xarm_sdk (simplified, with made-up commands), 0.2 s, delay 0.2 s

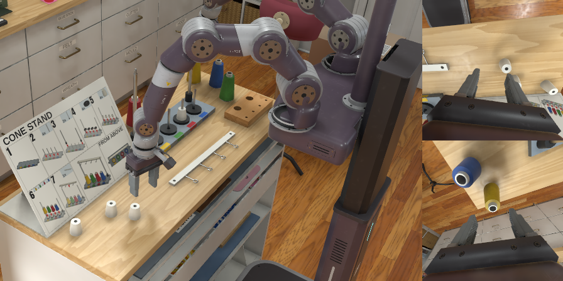R 649 -295 134, 26 -5 -96, 18 98 0, 70. L 375 425 69, 0 0 -100, 27 96 0, 56. Base. Camera -371 1495 1188, 37 -72 -59, -85 -51 9
right.set_servo_cartesian([648.9, -294.7, 133.6, -179.8, 15.2, 169.6])
right.set_gripper_position(636)
left.set_servo_cartesian([375.0, 425.0, 69.1, 180.0, 0.3, 164.2])
left.set_gripper_position(509)
base.move(0.0, 0.0, 0.0)

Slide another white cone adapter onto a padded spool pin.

right.set_servo_cartesian([649.0, -294.8, 133.5, -179.8, 15.2, 169.6])
left.set_servo_cartesian([370.9, 465.5, 66.6, 179.6, 0.3, 164.7])
base.move(-0.1, 0.2, 0.0)
